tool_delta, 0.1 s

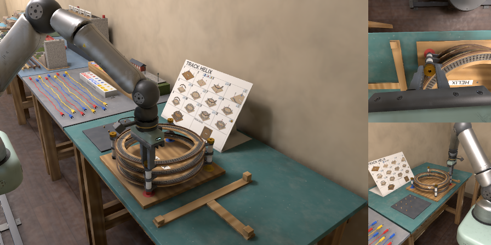R -96 555 835, 0 100 0, -64 0 77, 23. Base. Camera 691, 1 45 89, 100 -3 0

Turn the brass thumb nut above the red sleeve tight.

R499500500500500539477 B500500500
